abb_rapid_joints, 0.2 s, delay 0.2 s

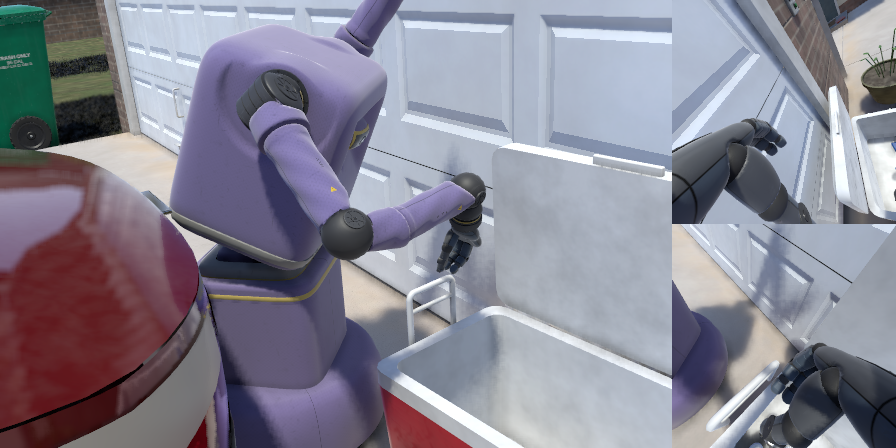R joints 63 37 -60 104 69 -81 -5, 493 -146 533, -39 -21 -89, 36 86 -36, 25, tips 17 10 106, 26 51 107, 7 51 107. L joints 161 5 -77 66 94 -107 64, 543 2 1130, 0 0 -100, -100 0 0, 83, tips 17 11 104, 26 -92 107, 7 -92 107. Torso joints 67. Camera 667 -1490 1166, -28 89 -36, 96 26 -9
T_ROB_R: MoveAbsJ [63.3,37.0,-59.9,103.8,68.7,-80.7,-5.1], vmax, fine, tool0;
T_ROB_R: g_MoveTo 25.2;
T_ROB_R: Set_thumb [16.9,9.8,105.6];
T_ROB_R: Set_index [26.3,50.6,106.7];
T_ROB_R: Set_middle [7.2,50.6,106.7];
T_ROB_L: MoveAbsJ [160.9,4.7,-76.6,66.5,94.3,-107.3,63.7], vmax, fine, tool0;
T_ROB_L: g_MoveTo 82.6;
T_ROB_L: Set_thumb [16.8,10.8,104.2];
T_ROB_L: Set_index [26.3,-91.8,106.6];
T_ROB_L: Set_middle [7.2,-91.8,106.6];
Set_torso [67.3];

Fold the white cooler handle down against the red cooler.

T_ROB_R: MoveAbsJ [62.6,36.0,-60.6,101.7,67.8,-79.5,-6.6], vmax, fine, tool0;
T_ROB_R: g_MoveTo 10.5;
T_ROB_R: Set_thumb [17.0,22.8,104.6];
T_ROB_R: Set_index [26.3,42.6,104.7];
T_ROB_R: Set_middle [7.2,45.6,105.7];
